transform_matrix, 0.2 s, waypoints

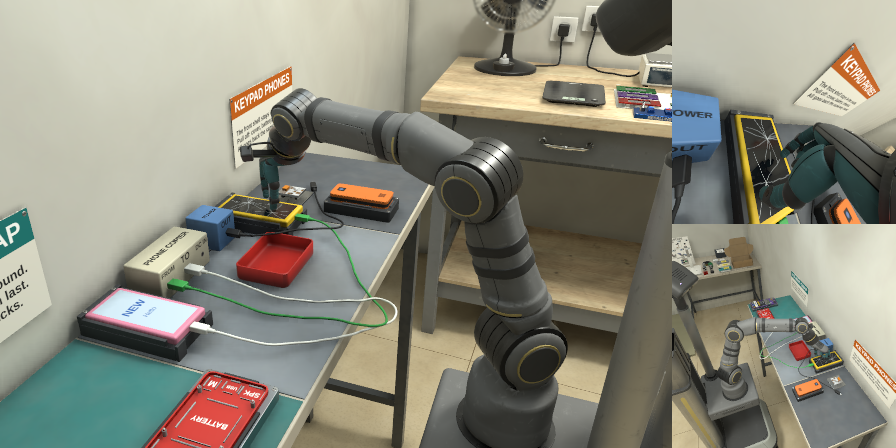R 524 -147 910, 7 5 -100, 63 -78 0, 29, tips 13 11 104, 13 67 106, 6 37 62. Base. Camera 68 742 1377, 31 -83 -46, -94 -35 0
matrix: 0.777 0.627 0.066 0.524 0.625 -0.779 0.048 -0.147 0.082 0.004 -0.997 0.910; gripper: 0.029; thumb: 0.013 0.011 0.104; index: 0.013 0.067 0.106; middle: 0.006 0.037 0.062
base: 0.000 0.000 0.000

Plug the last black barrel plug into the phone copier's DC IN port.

matrix: 0.569 0.822 0.001 0.523 0.822 -0.569 -0.017 -0.185 -0.014 0.011 -1.000 0.910; thumb: 0.013 0.010 0.104; index: 0.013 0.068 0.106
